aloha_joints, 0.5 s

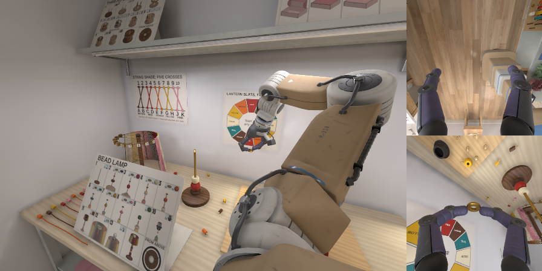R joints 46 140 -55 91 -64 25 26, 102 -751 265, 26 -33 -91, 78 62 -1, 19, tips 0 -19 130, 0 17 131. L joints 140 28 -137 76 -84 44 -147, 435 362 254, 0 0 -100, 0 -100 0, 126, tips 0 75 146, 0 -74 147. Torso joints 439. Base. Head -69 19. Camera 58 -89 551, 34 -88 -33, -93 -36 0
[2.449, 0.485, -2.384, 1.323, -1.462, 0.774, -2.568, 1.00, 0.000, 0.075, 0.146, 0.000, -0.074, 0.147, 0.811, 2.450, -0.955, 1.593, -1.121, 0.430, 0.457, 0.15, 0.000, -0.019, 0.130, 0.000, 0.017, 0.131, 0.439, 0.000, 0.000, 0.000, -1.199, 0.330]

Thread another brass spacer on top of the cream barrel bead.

[2.451, 0.485, -2.384, 1.323, -1.463, 0.775, -2.570, 1.00, 0.000, 0.075, 0.146, 0.000, -0.074, 0.147, 0.520, 2.342, -0.583, 1.532, -1.177, 0.474, 0.569, 0.04, 0.000, -0.015, 0.128, 0.000, 0.010, 0.127, 0.438, 0.000, 0.000, 0.000, -1.200, 0.333]
